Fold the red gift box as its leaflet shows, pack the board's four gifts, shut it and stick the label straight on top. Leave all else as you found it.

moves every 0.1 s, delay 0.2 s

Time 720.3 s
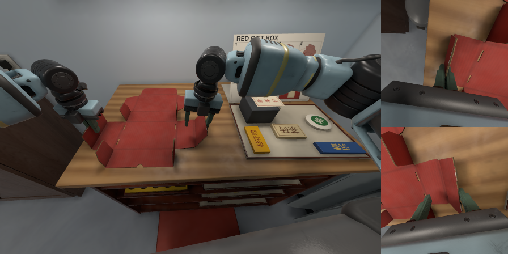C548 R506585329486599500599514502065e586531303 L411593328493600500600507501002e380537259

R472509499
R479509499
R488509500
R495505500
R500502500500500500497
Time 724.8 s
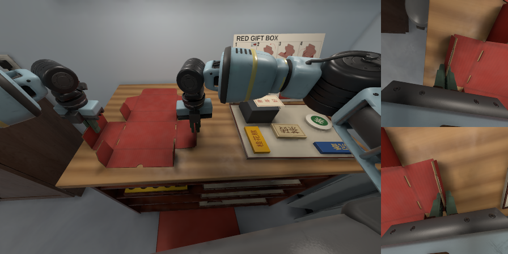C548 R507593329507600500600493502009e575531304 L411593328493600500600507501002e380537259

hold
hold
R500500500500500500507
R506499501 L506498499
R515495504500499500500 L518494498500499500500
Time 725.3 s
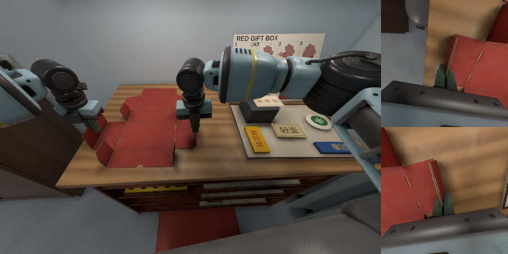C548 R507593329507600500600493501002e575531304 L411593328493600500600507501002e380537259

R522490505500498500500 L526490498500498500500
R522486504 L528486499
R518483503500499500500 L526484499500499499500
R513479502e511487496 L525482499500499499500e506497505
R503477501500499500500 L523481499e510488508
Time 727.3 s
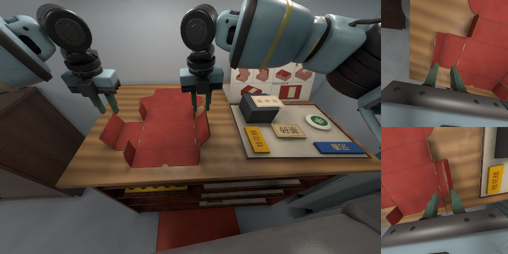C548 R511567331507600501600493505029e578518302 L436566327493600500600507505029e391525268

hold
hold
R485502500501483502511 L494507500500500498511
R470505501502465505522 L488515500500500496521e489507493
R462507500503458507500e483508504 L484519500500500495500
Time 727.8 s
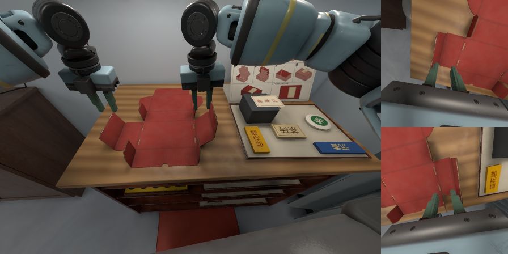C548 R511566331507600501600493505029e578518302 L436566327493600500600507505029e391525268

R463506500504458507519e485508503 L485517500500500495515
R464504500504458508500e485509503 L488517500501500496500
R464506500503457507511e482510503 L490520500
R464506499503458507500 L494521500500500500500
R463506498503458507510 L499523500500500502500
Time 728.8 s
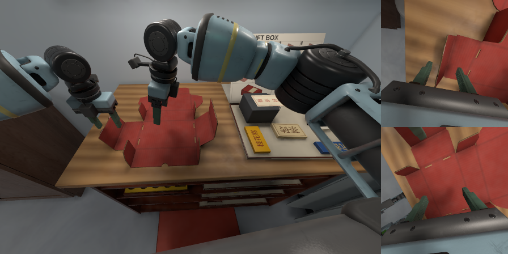C548 R474576331477597499501501600084e558533305 L428588327497600500600503505056e385535264

R500548500 L503507500500500501497
R500534500 L502505501
R500521500500500501500 L503505501500500501497
R500509500 L503506500500500501500
L503506500500500501497
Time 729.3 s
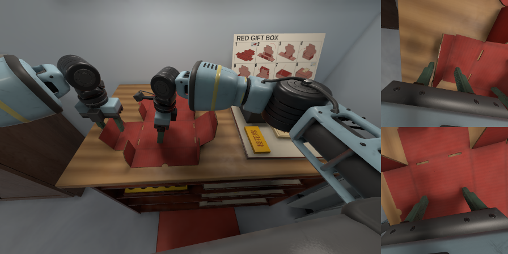C548 R472599330477597499495500600084e558544305 L429591327495600500600505505050e386536265

L501504501
L500502501500500501497
hold
L500500501500500500497
hold
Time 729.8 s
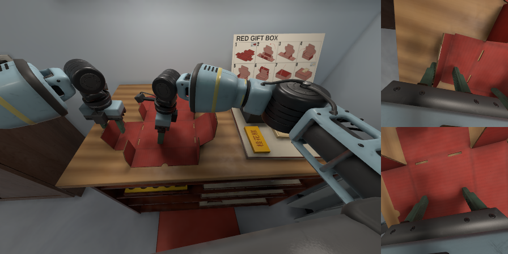C548 R472599331475597499495500600083e558544305 L430593327493600500600507505041e387537266

L499500501500500500497
hold
L500501501500500500497
hold
L500501501499500500497
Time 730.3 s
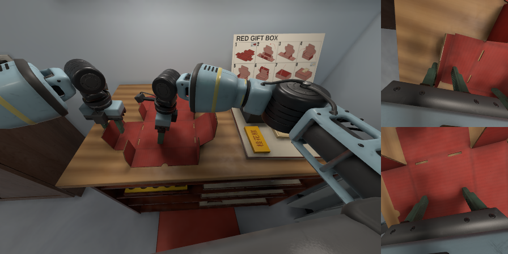C548 R472599331475597499495500600083e558544305 L430593327493600500600507505035e387537266

hold
L500500501500500500497
hold
L500500501500500500497
hold
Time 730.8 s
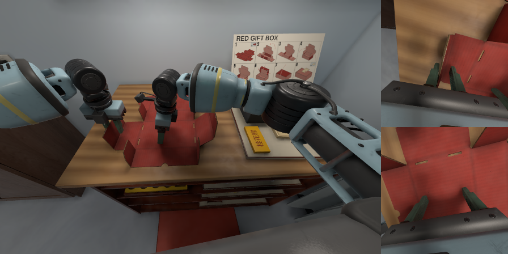C548 R472599331475597499495500600084e558544305 L430593327493600500600507505026e387537266

L500501501500500500497
hold
L499501500500500500497
hold
L500501501500500500497
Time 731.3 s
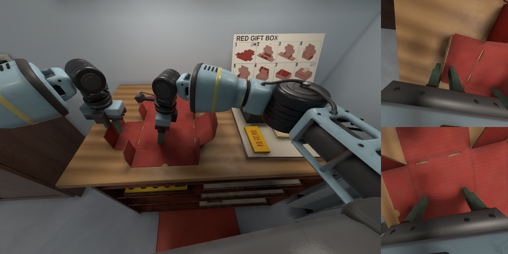C548 R472599331475597499495500600084e558544305 L430593327493600500600507505020e387537266

hold
L500501501500500499497
hold
L499500501500500500497
L500500501
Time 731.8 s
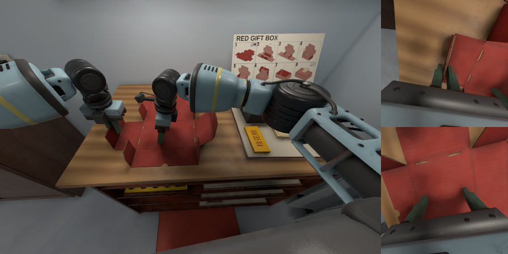C548 R472599331475597499495500600084e558544305 L430593327493600500600507505011e387537266

L500501501500500500497
hold
L500499501
L501490501e501491500
L503480501
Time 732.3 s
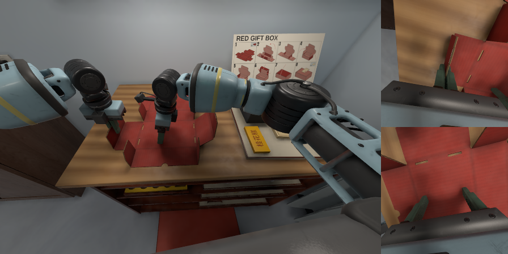C548 R472599331475597499495500600084e558544305 L430593327493600500600507505002e387537266

L507476501499500500507
L509477501
L513477501
L515479501
L517483501
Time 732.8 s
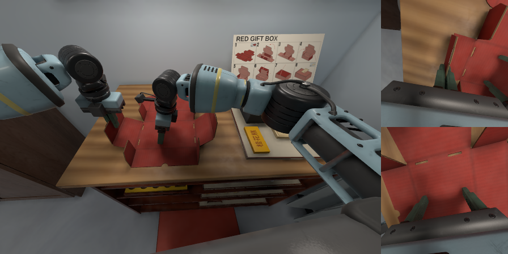C548 R472600331475597499495500600084e558545305 L433584327493600500600507504002e388533267

L515486501
L509492501
L503497501500500500527
hold
hold
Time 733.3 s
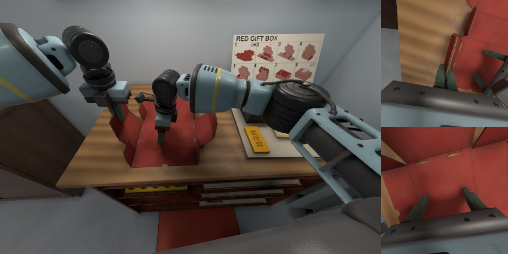C548 R472600331475597499495500600084e558545305 L441577327493600500600507504002e393529270

hold
hold
hold
L499498500
L497483500
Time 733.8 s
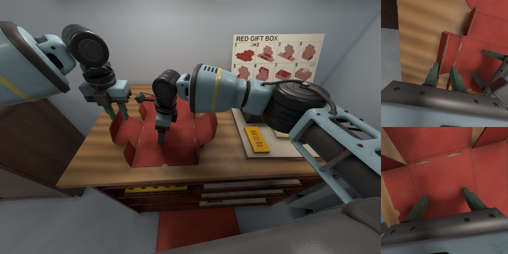C548 R472600331475597499495500600084e558545305 L441576328493600500600507504030e393529270

L495469501e501483497
L496476501e501484497
Le501493499
L499500501
hold
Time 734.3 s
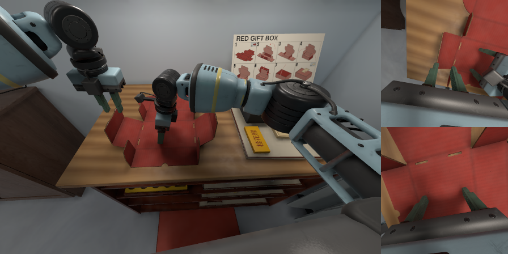C548 R472599331475597499495500600084e558544305 L439567327493600500600507504029e393524269

hold
hold
L500502501
L500502502
hold
L499501501
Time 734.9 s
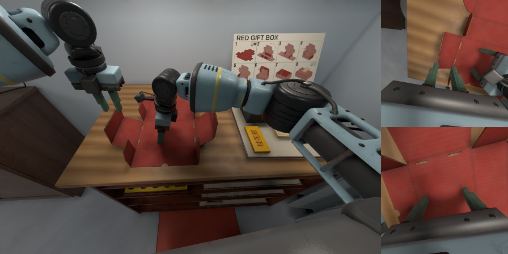C548 R472599331475597499495500600084e558544305 L439566327493600500600507504029e394523269

hold
hold
L504502492499517500512
L509503483499534499524
L510503479499541499500
L510503480499541499516
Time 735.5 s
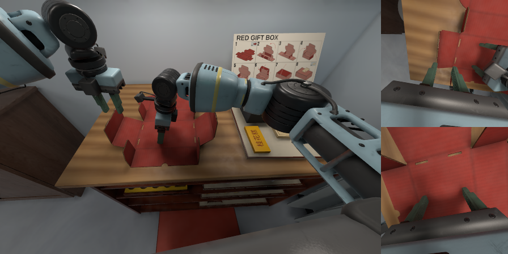C548 R472599331475597499495500600084e558544305 L441567325493600500599507487042e393523269

L510503480498541499500e492502494
L510503479498542498512
L510503479498541498500
L510504479498541499510
L510506480498539499500
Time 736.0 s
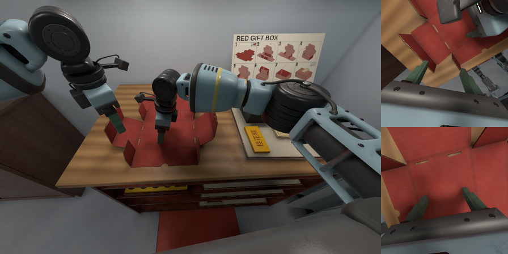C548 R472599331475597499495500600084e558544305 L446568313497600502562503422078e388526265

L509513482498535499500e495507497
L506534487499524499500e494516497
L503554492499513500500e494526498
L500560498499506500500e496529499
L500552504500502500503e500524501
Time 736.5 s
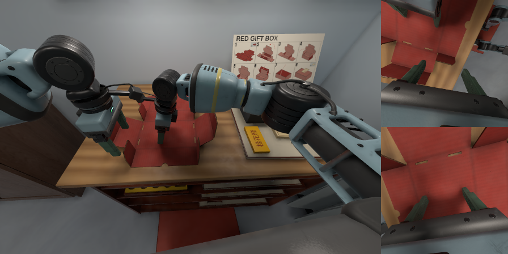C548 R472599331475597499495500600084e558545305 L450579304500600500508500400088e385532264

L499525509
L499498512
L499485514
L500484514
L499484517
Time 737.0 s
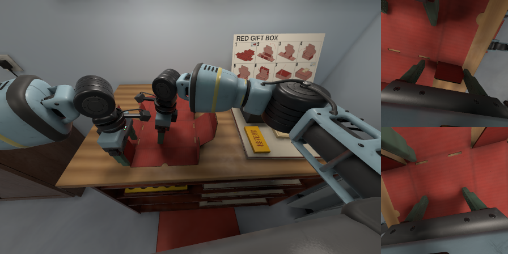C548 R472599331475597499495500600084e558544305 L450593307500600500504500400091e385540265

L499486519
L498488521
L498490523
L498493525
L499497525
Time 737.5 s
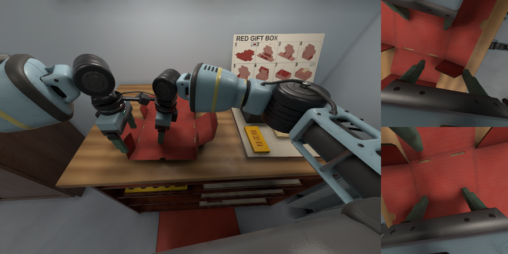C548 R472599332475597499496500600083e558545305 L450585314500600499504499400092e389537268

L499501525
L498505525e509498506
L498509523
L498512519
L498513512
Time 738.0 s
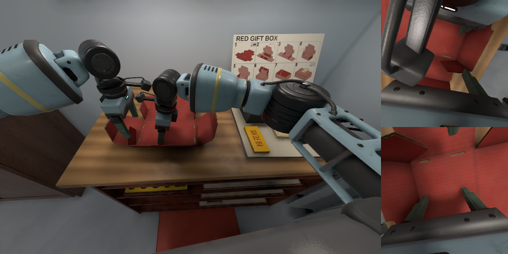C548 R472599332475597499496499600083e558545306 L450582326500600498504498400091e394535272

hold
hold
hold
L500509505502502500500
L500508508502504500500
L500508510
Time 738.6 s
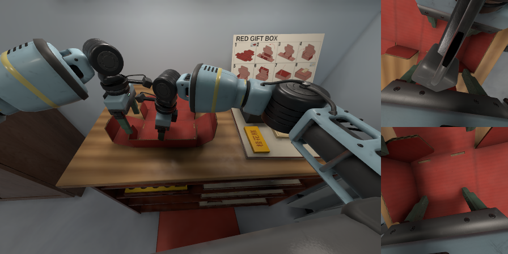C548 R472599332475597499496499600083e558545305 L449583329500600498504498400091e398535274

L500509510
L499508507
hold
L499506502
hold
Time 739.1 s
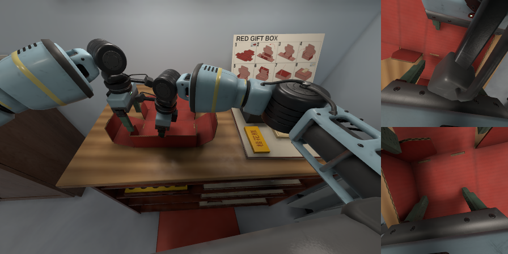C548 R472599331475597499496500600083e558545305 L450584333500600499501499400091e400536275

R500505498499499499497
R500484498
R500459498e501476500
R499440499501500500497e501466499
R499444492500501501500e500470499
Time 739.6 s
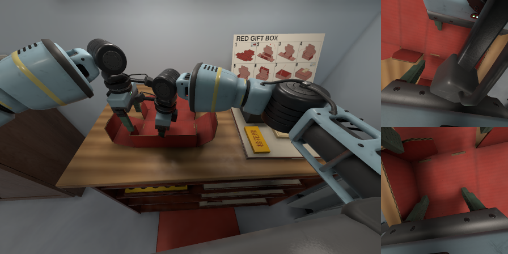C548 R472598331476597498495501600080e558544305 L450584333500600499501499400091e400536275

R495466470500502504497e512483499
R493491450500503507500e518497501
R494519458499503506497e514513502
R497542482499502503500e507524502
R498549498499500501497e503526501
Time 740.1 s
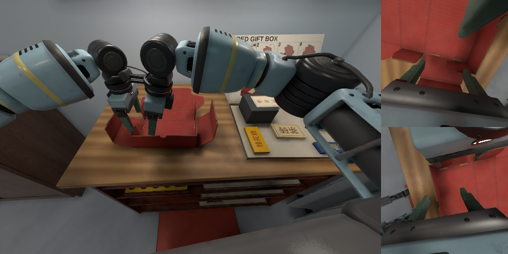C548 R470576319470595500498499600074e562532305 L450584333500600499501499400091e400536275

R499547501e502524500
R500534502500500500497
R500521502
R500511502500500500497
hold
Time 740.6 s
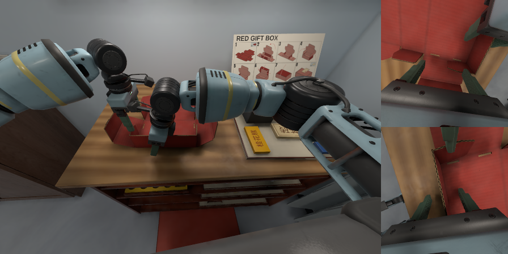C548 R470597314468595500499500600065e564544305 L450584333500600499501499400091e400536275

R500504500499500500497
hold
R500504499499500500497
hold
R500504498499500499497
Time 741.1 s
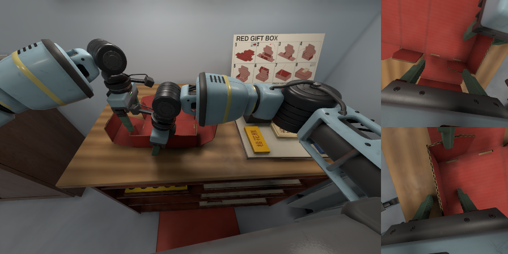C548 R470599315467594501500499600059e564545306 L450584333500600499501499400091e400536275

hold
R500504498498500499497
hold
R500504498498499500497
hold
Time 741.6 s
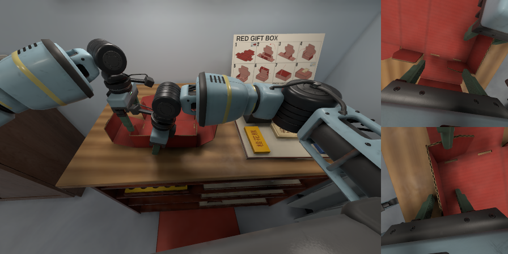C548 R470599316467595501500499600052e564545306 L450584333500600499501499400091e400536275

R500504497499500500497
hold
R500504498498500499497
hold
R500504498498500499497
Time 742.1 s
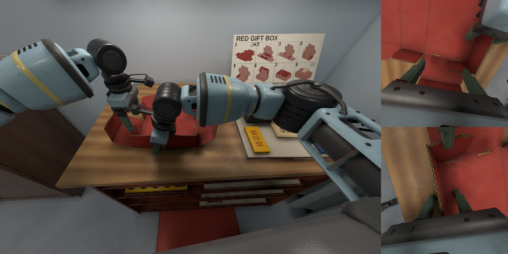C548 R470599315467594502500498600046e564545305 L450584333500600499501499400091e400536275

hold
R500504497498499500497
hold
R500504498498500499497
hold
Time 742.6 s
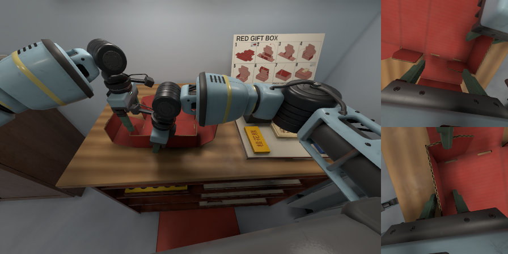C548 R470599316467594501499499600039e564545305 L450584333500600499501499400091e400536275

R500504498499500499497
hold
R500504497499500500497
hold
R500504498498499499497
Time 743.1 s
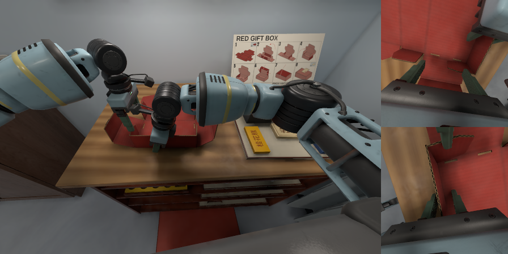C548 R470599316467595501500499600034e564545305 L450584333500600499501499400091e400536275

hold
R499504498499500500497
R499504498499500500500
R500504498498500500497
hold
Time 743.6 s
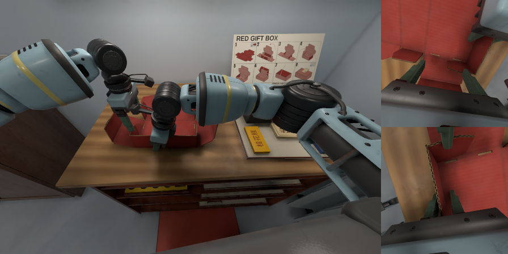C548 R470599316467594501500499600026e564545305 L450584333500600499501499400091e400536275

R500504498499500499497
hold
R500504497499499499497
hold
R500504498498500500497
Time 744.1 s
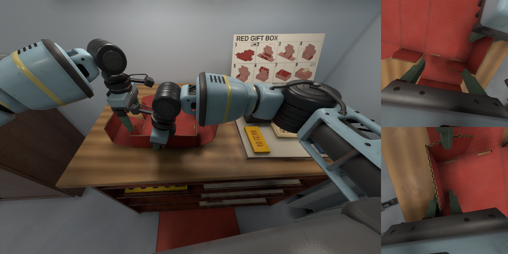C548 R470599316467595501500499600021e564545305 L450584333500600499501499400091e400536275

hold
R499504498499500500497
hold
R500504498499500499497
hold
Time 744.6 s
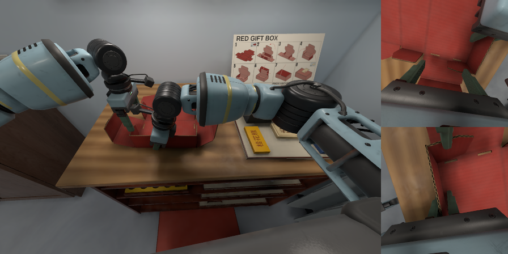C548 R470599316467594501500499600014e564545305 L450584333500600499501499400091e400536275

R500504498498500499497
hold
R500504498499499500497
hold
hold
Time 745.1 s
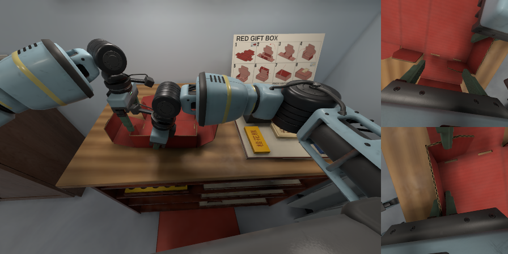C548 R470599315467595500500500600003e564545306 L450584333500600499501499400091e400536275

hold
R500504500500500500497
hold
hold
R500504500499500500507 L498494503
L497484508
